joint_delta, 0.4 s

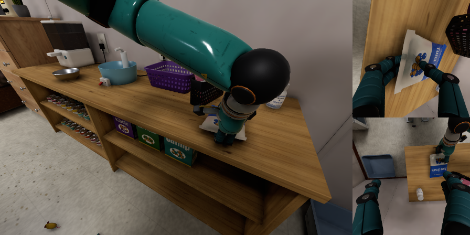R joints 153 57 -114 97 -56 75 148, 513 -108 331, 0 0 -100, 0 100 0, 126, tips 0 -75 146, 12 74 147, -12 74 147. L joints 93 40 -91 110 -148 89 120, 506 88 26, 55 19 -82, 77 25 58, 29, tips 0 25 145, 12 -22 146, -12 -21 146. Torso joints 356. Camera 167 45 275, 71 42 -56, 51 -86 0

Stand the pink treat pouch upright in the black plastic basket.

L498498497496494499502488t500494500i500506500m500506500
